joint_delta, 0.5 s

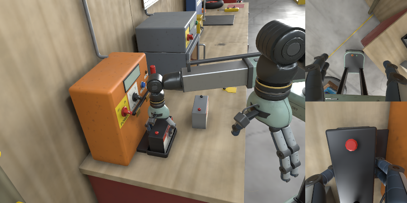R joints 30 87 204 0 -86 15, 593 -479 62, 0 0 -100, 71 -70 0, 59, tips 0 -41 145, 12 35 147, -12 35 147. L joints -20 113 170 0 -113 110, 558 -19 335, 0 0 -100, 0 -100 0, 126, tips 0 75 145, 12 -74 147, -12 -74 147. Torso joints 715. Camera 896 229 730, -31 -78 -55, -89 44 -11

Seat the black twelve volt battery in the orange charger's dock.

R501510501501487500510t500494500i500506500m500507500
